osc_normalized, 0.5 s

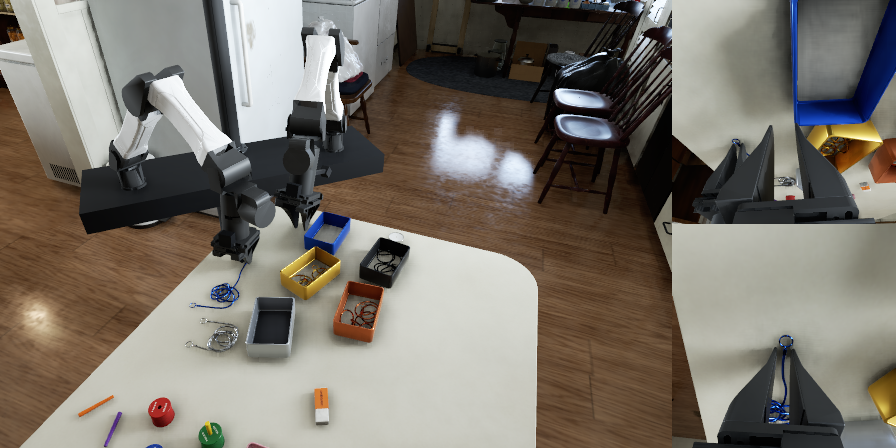R 434 -84 13, 11 -10 -99, 64 77 -1, 14. L 420 61 61, 25 -28 -93, 70 71 -3, 22. Camera 1220 -210 679, -74 33 -59, 40 92 2

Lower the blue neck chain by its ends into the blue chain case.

[-0.012, -0.013, 0.086, 0.003, 0.044, 0.289, 0.25, -0.001, 0.022, 0.040, 0.043, 0.024, 0.045, 0.40]
